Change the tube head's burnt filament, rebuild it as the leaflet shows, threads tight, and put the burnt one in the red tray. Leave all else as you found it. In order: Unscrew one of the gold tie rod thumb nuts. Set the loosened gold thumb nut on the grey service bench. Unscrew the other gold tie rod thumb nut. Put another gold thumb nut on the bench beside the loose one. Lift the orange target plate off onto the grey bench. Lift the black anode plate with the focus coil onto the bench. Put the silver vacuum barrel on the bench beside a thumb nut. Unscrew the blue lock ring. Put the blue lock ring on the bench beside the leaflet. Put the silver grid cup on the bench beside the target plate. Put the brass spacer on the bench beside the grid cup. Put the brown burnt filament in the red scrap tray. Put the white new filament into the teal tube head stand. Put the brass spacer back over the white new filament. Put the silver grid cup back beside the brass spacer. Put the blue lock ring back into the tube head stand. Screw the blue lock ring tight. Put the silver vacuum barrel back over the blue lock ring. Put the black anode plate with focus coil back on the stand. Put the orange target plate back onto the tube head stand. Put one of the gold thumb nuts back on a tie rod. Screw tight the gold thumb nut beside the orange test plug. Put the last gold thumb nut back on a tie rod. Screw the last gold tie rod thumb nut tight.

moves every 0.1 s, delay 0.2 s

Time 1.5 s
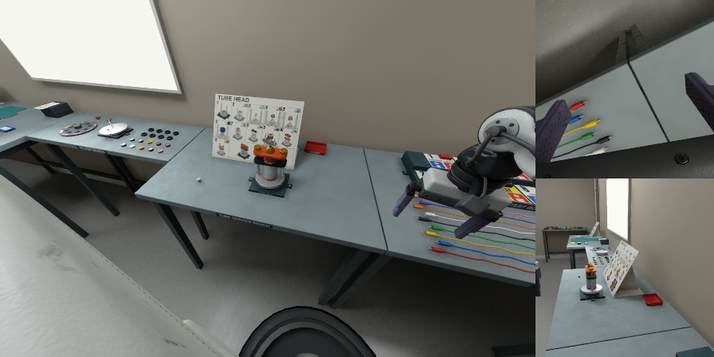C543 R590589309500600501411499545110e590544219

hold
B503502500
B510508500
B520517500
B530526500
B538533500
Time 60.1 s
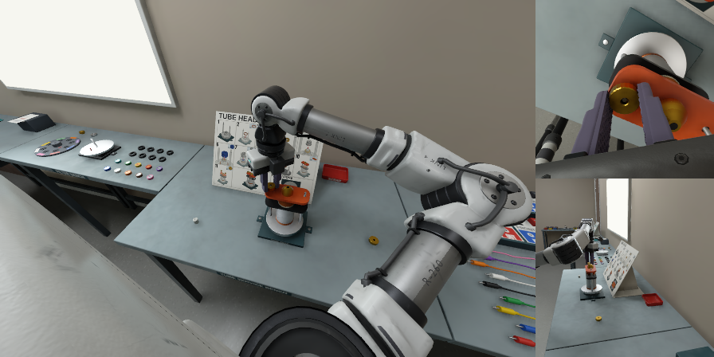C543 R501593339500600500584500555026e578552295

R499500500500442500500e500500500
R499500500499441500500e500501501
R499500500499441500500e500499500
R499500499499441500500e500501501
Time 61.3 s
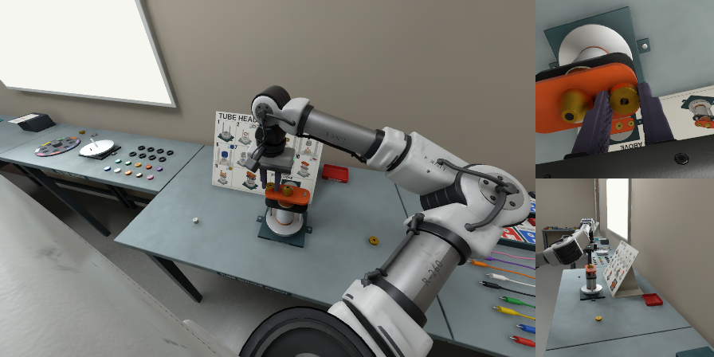C543 R501592339500600501400500505026e579553295

R500499499499445499500
R500500499499464500500
R500500499500485500500
hold
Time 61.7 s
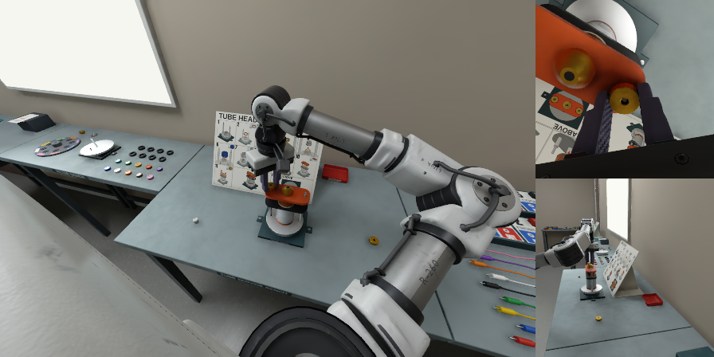C543 R501592339500600500420500440026e578556297

hold
R500500499500502500510
R500500499500507500500
R500500499500526500500
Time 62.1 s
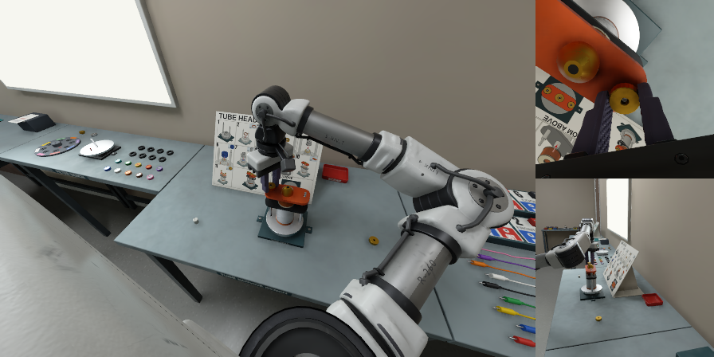C543 R501592339500600500422500438026e579557297

R500500499500546500500
R500499500500557500500e499473487
R500500500500559500500
R501500500500559500500
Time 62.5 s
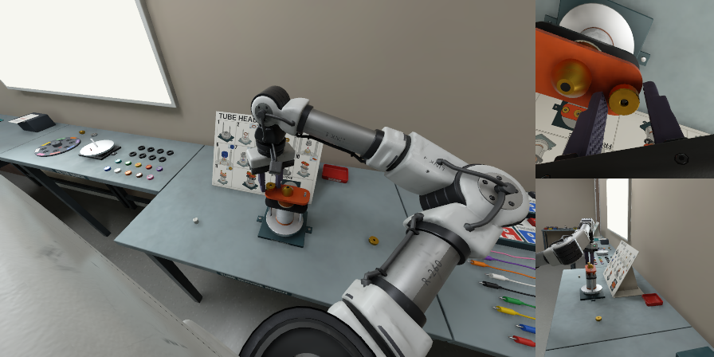C543 R501592339500600500401500485036e578550294

R501500500500559500500e499490495
R500499500501559500500e501501500
R499500500501559500500e501502501
R500500500500559500500e500499499
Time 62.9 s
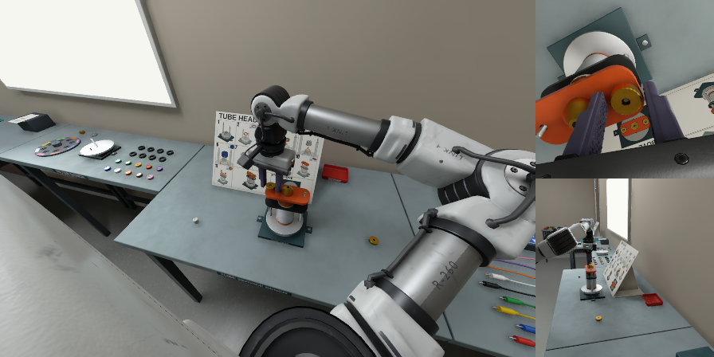C543 R501592339500600500415500553036e578544291

R500500500500558500500e500496498
R500500500501558500500e501502500
R500500500501559500500e501501500
R500500500500559500500e501503501
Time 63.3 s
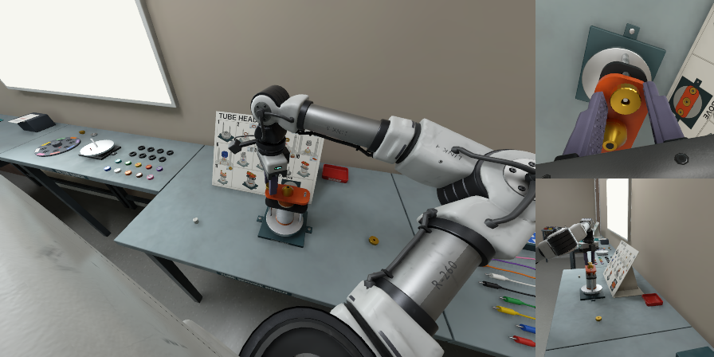C543 R501592339500600500479500598036e578544291

R500500500500559500500e500501501
R500500500500559500500e500500500
R500500500501559500500e500499499
R500500500501559500500e500497498
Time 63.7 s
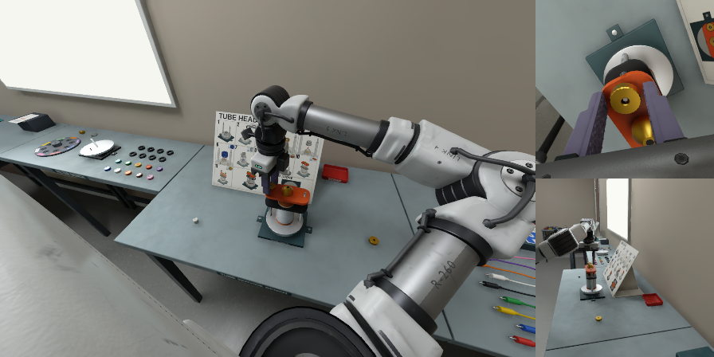C543 R501592339500600500565500576036e578545292

R500500500501559500500e500502501
R500500500500559500500e500500500
R500500500500559500500e500502501
R500500500500559500500e499496498
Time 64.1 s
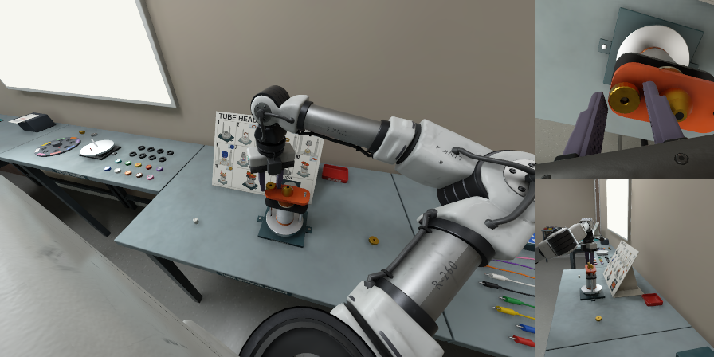C543 R501592339500600500600500505036e578545291

R500500500501559500500e500499499
R500500500500559500500e500501501
R500500500500558500500e500500501
R500500500500558500500e500502502
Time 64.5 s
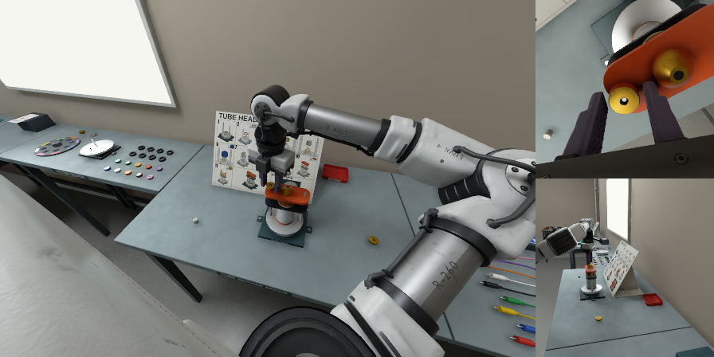C543 R501592339500600500572500431036e578544291

R500500500501555500500e500499499
R500500500500537500500
R500500500500516500500
hold
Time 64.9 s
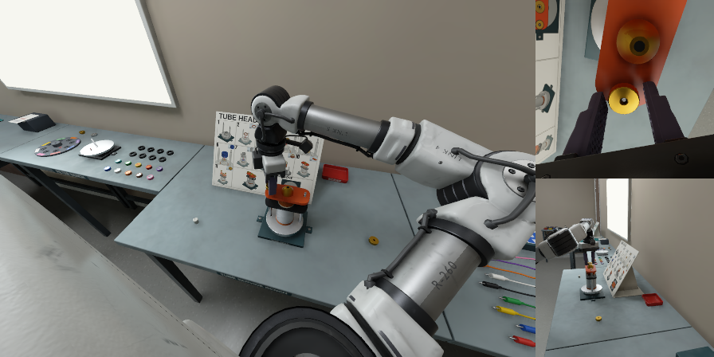C543 R501592339500600500511500401036e578544291

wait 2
R500500500500499500464
R500500500500497500500
R500500500500495500500
R500500500500490500500
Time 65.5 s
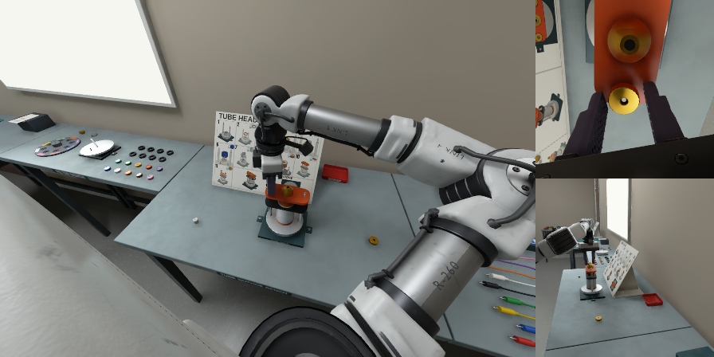C543 R501592339500600500509500400036e578543291

R500500500500474500500
R500500500500455500500
R500500500499444500500e502526513
R500500500499442500500
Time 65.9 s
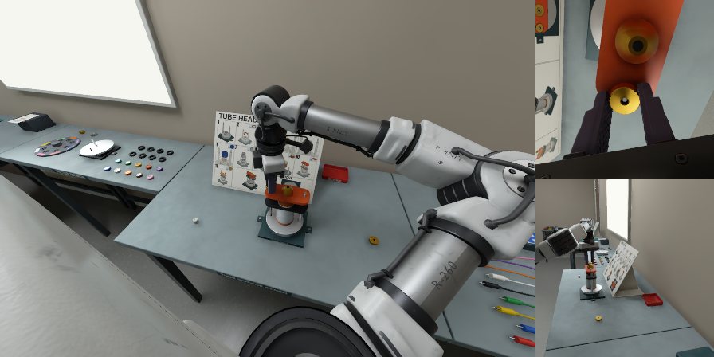C543 R501592339500600500525500403026e578545292

R500500500500442500500e500510505
R500500500500441500500e499496499
R500500500500441500500e499496499
R500500500500441500500e500500500
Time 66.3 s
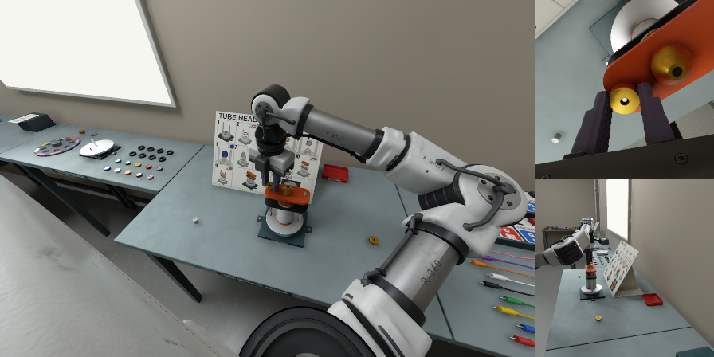C543 R501592339500600500591500458026e578552295

R500500500500442499500e500502501
R500500500500442499500e500499500
R500500500499441500500e500501501
R500500500499441499500e500498500
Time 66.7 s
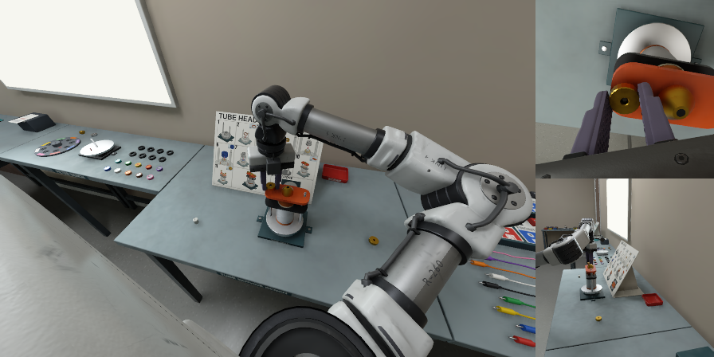C543 R501592339500600500593500536026e579553295

R500501500500441499500e499501501
R500501500500442500500e500501500
R500501500500442500500e500502501
R500501500500441500500e500496498
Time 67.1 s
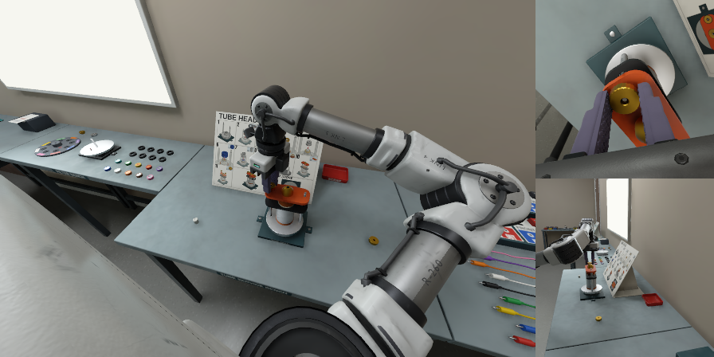C543 R501592339500600500538500592026e578553295

R500501500499441500500e500500500
R500501500499441500500e500498499
R500501500499442500500e500504502
R500501500499442500500e500499500
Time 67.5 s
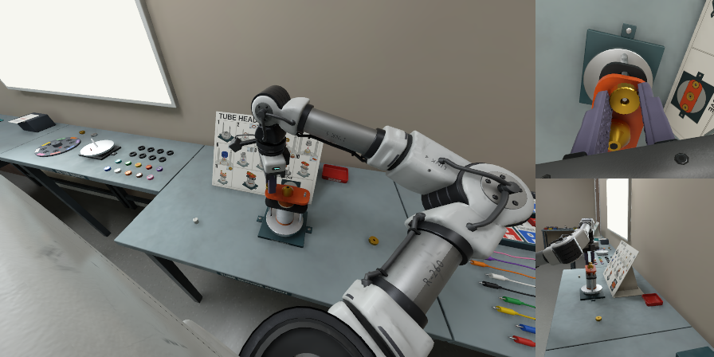C543 R501592339500600500469500595026e579552295

R500501500499441500500e500504502
R500501500500441500500e499499500
R500501500500441499500e500504502
R500501500500442499500e499498500
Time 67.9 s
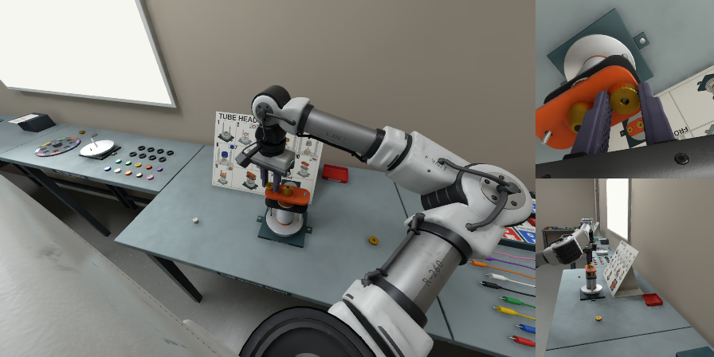C543 R501592339499600500406499534026e579553295

R500501500499442499500e499503503
R500501500499445499500
R500501500499463499500
R500501500500484500500
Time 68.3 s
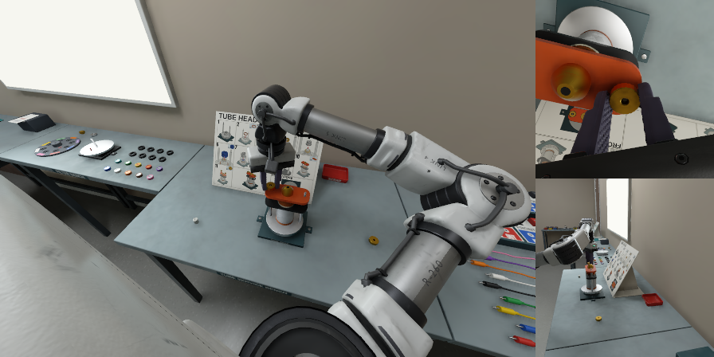C543 R501592339500600500410500457026e579555296

hold
hold
R500501500500503500510
R500501500500508500509
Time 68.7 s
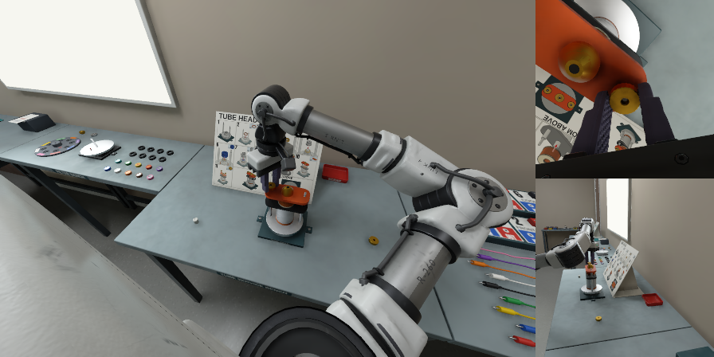C543 R501592339500600500422500437026e578557297

R500501500500526500500
R500501500500545500500
R500500500501557500500e499474487
R500500500501559500500
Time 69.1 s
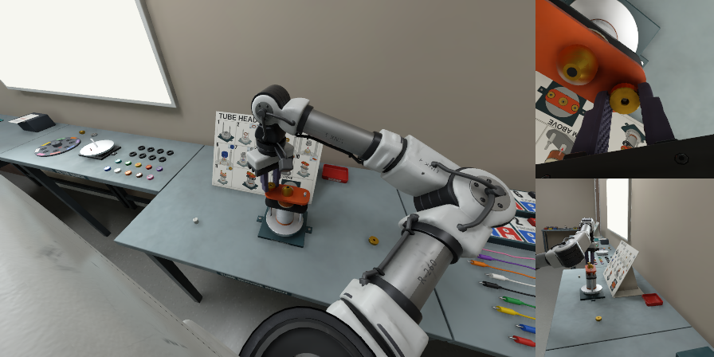C543 R501592339500600500410500456035e578553296

R500500500500559500500
R501500500500559500500e499489495
R500499500500559500500e500494497
R500500500501559500500e501500499
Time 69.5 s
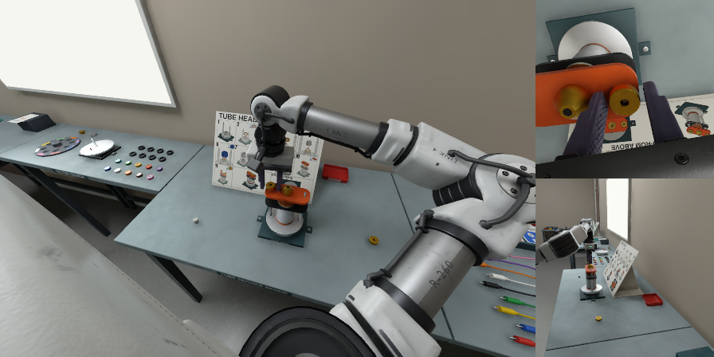C543 R501592339500600500406500534035e578544291

R500500500501559500500e500501500
R500500500501559500500e501501500
R500500500500559500500e501503501
R500500500500559500500e501501500
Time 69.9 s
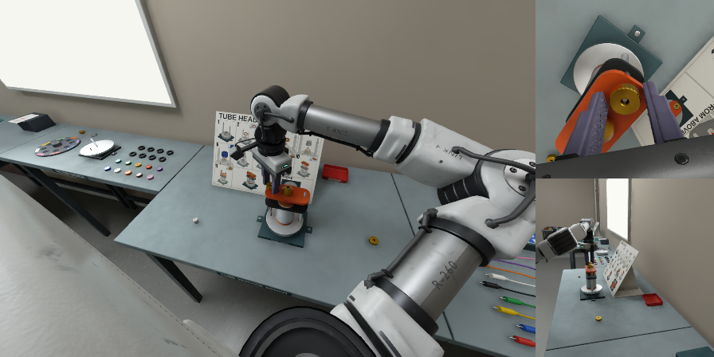C543 R501592339500600500460500592035e578544291

R500500500500559500500e501503501
R500500500501559500500e500496498
R500500500501559500500e500499499
R500500500501559500500e500501500
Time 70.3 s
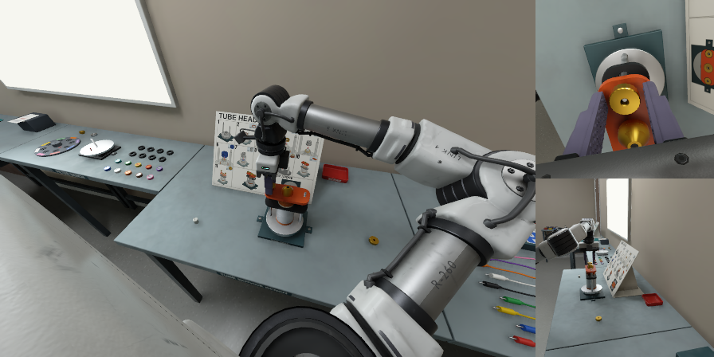C543 R501592339500600500539500592035e578545291

R500500500500559500500e500500500
R500500500500558500500e500501501
R500500500500558500500e499495498
R499500500501559500500e500500500
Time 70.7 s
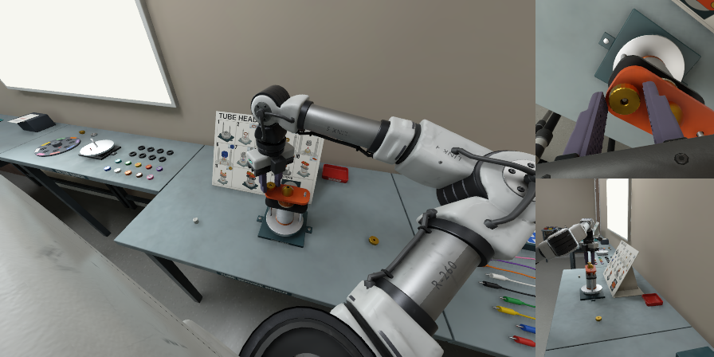C543 R501592339500600500594500535035e578544291

R500500500501559500500e500499499
R500500500500559500500e501503501
R500500500500559500500e501503501
R500500500500559500500e500500500
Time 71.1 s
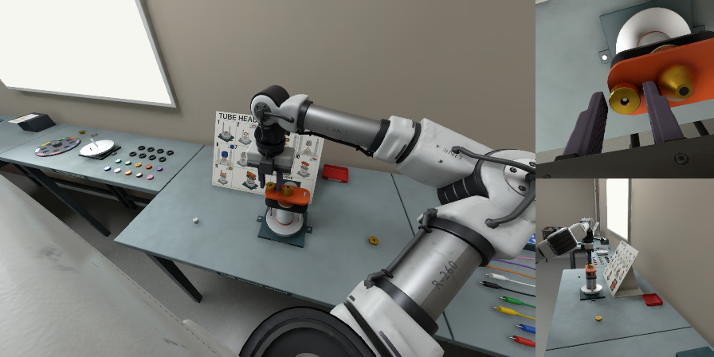C543 R501592339500600500590500456035e578544291

R500500500500559500500e501503501
R500500500500555500500e500498499
R500500500500536500500
R500500500500516500500
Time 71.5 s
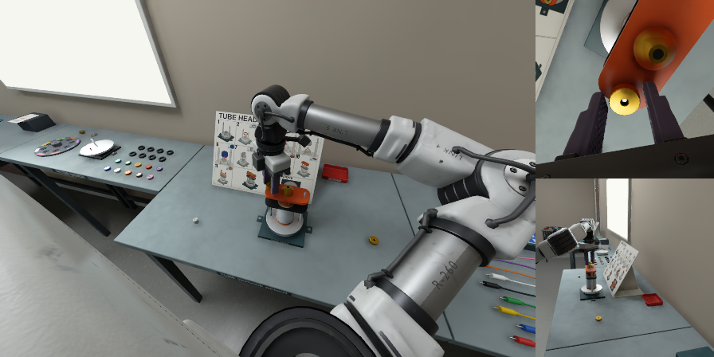C543 R501592339500600500540500408035e578544291

R500500500500503500500
hold
hold
R500500500500499500464
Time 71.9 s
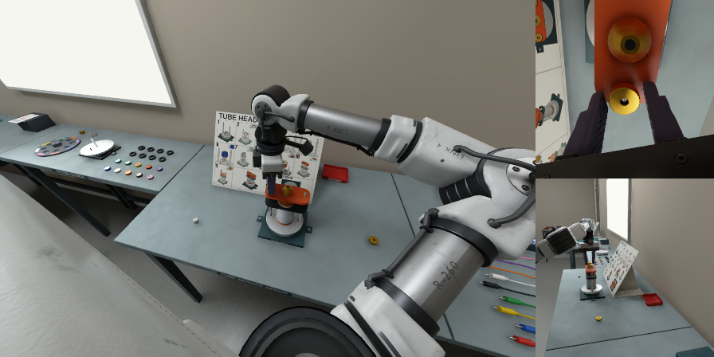C543 R501592339500600500508500400035e577543291

R500500500500497500500
R500500500500495500500
R500500499500491500500
R500500499500474500500
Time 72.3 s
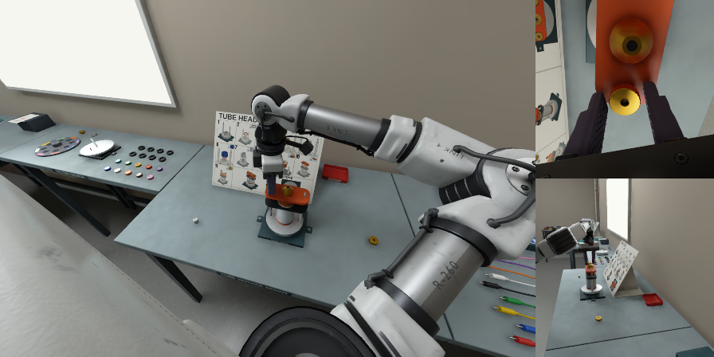C543 R501592339500600500511500401035e578543291

R500500499500455500500e503523511
R499500500500443500500
R499500499500441500500e501516508
R500499499500441500500e500508504
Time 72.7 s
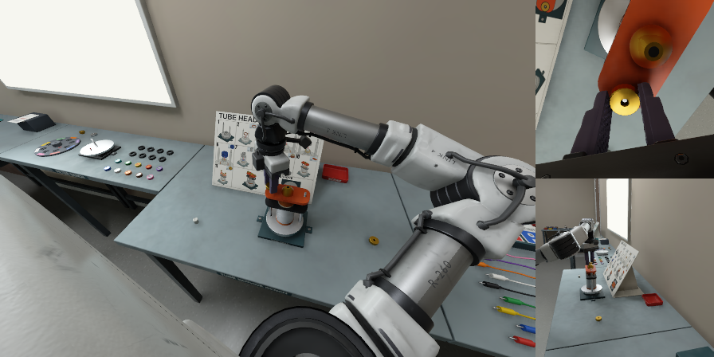C543 R501592339500600500550500414027e578548293

R500499499499441500500e500500500
R500499499499441500500e500502501
R500499499499441500500e500499500
R500499499499441500500e499502502
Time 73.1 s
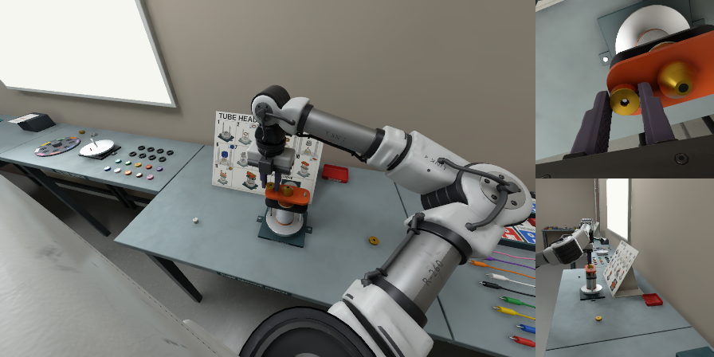C543 R501592339500600500599500487027e579552295

R500499499500442500500e499499500
R500499499500442500500e499501501
R500499499499441499500e499495499
R500499499499441499500e499499501
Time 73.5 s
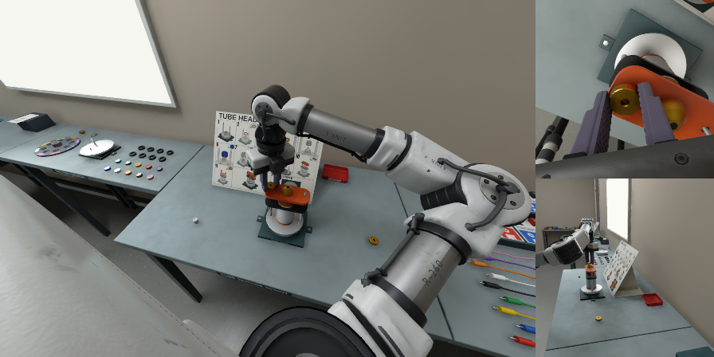C543 R501592339500600500578500562027e579553295

R500498499499441500500e500497499
R500498499500442500500e500504502
R500498499500442500500e500498499
R500498500499441500500e500503502
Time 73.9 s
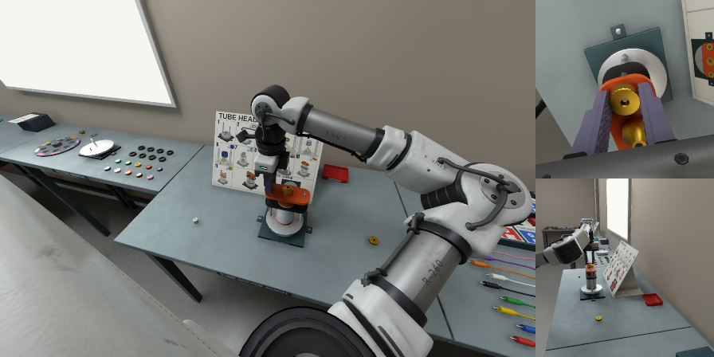C543 R501592339500600500519500598027e578552295

R500498500499441500500e500497499
R500498500499441500500e499500501
R500498500499442500500e499496499
R500498500500442500500e499501501
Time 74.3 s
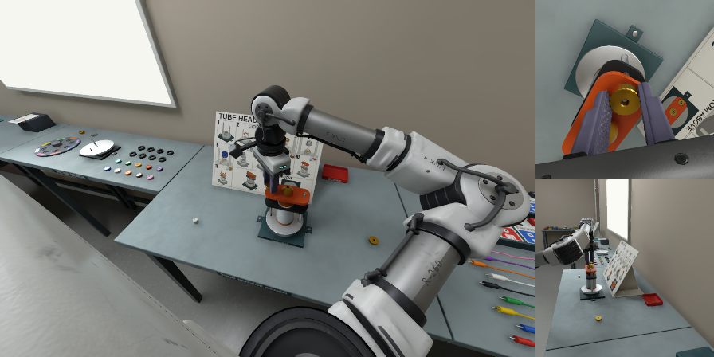C543 R501592339500600500434500575027e579553295

R500497500500442499500e499497500
R500497500500441499500e499501502
R500497500500441500500e499498500
R500500500499441500500
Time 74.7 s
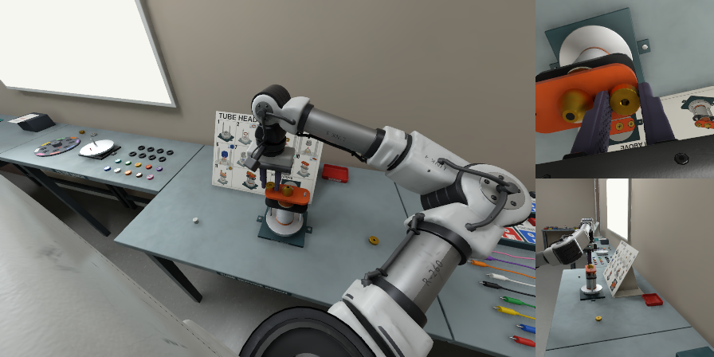C543 R501591339500600500400500505027e578552295

R500500500499445500500
R500500500500464500500
R500500500500485500500
hold
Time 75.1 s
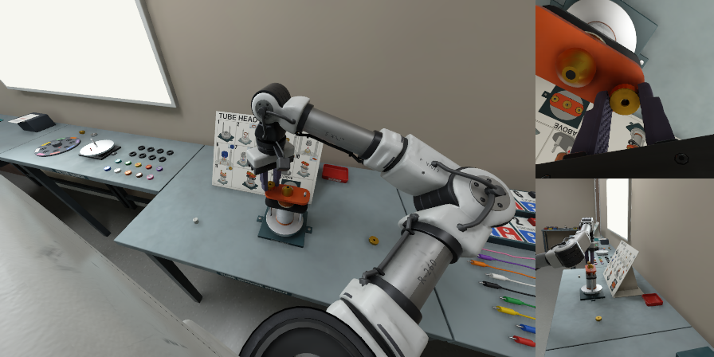C543 R501591339500600500419499442027e578556297

hold
hold
R501490500
R503480499500502500500
R513478494500510500500e506484485
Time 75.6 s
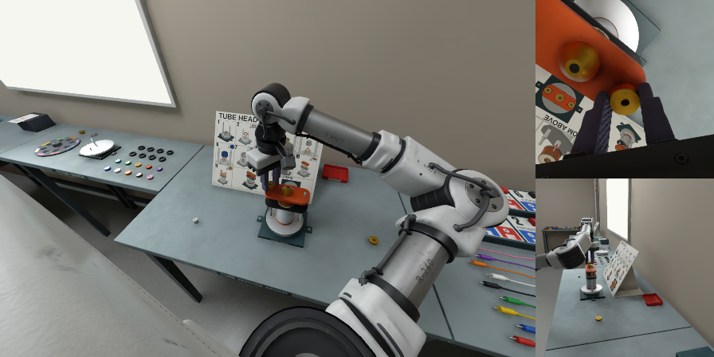C543 R501590339500600500422499437027e578557298

R526484488500519500500e515477466
R542493482501527500500e524477447
R550501478500531500500e527486440
R553510476500534500500
